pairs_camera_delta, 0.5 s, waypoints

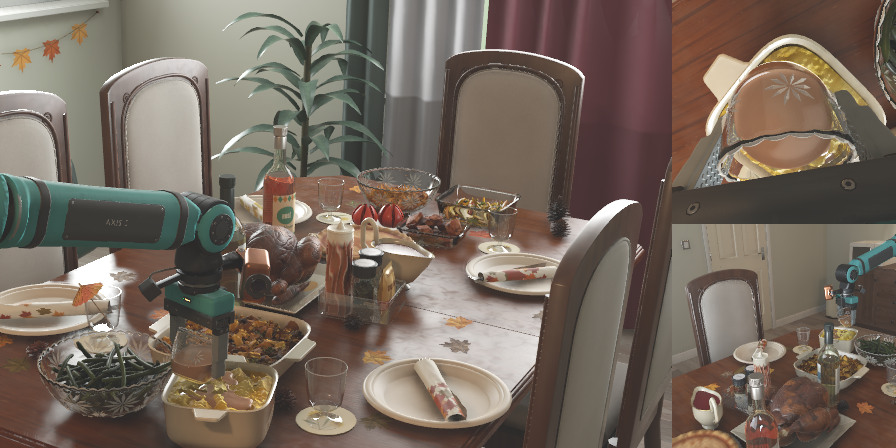R -214 211 1683, -5 95 30, -75 -23 62, 82. Camera 1644, 4 -95 -31

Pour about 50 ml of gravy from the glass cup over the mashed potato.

position x=+6 y=-1 z=+8 rotation rx=+18.4 ry=+5.7 rz=-15.1 grip=-10
